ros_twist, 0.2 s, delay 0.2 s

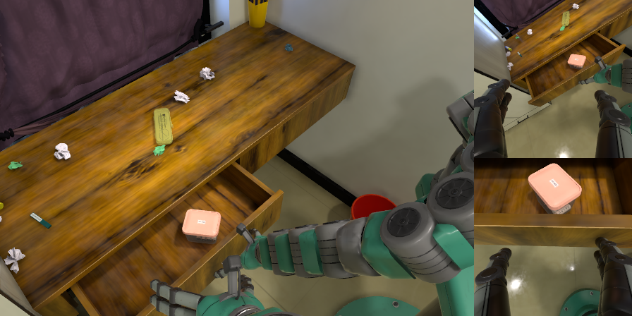R 601 -68 699, 47 -32 -82, -55 -84 1, 126, tips 0 -75 145, 12 73 147, -12 74 147. L 629 147 1014, 51 -53 -67, -86 -38 -35, 126, tips 0 75 145, 12 -74 147, -12 -74 147. Camera 543 359 1598, 9 -64 -76, -99 -14 0

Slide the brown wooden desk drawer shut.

right_twist: {linear: {x: 0.160, y: -0.119, z: 0.000}, angular: {x: 0.00, y: 0.00, z: 0.00}}
right_gripper: {position: 0.126}
right_thumb: {thumb_x: 0.000, thumb_y: 0.000, thumb_z: 0.000}
right_index: {index_x: 0.000, index_y: 0.000, index_z: 0.000}
right_middle: {middle_x: 0.000, middle_y: 0.000, middle_z: 0.000}
left_twist: {linear: {x: 0.000, y: 0.000, z: 0.000}, angular: {x: 0.00, y: 0.00, z: 0.00}}
left_gripper: {position: 0.126}
left_thumb: {thumb_x: 0.000, thumb_y: 0.000, thumb_z: 0.000}
left_index: {index_x: 0.000, index_y: 0.000, index_z: 0.000}
left_middle: {middle_x: 0.000, middle_y: 0.000, middle_z: 0.000}
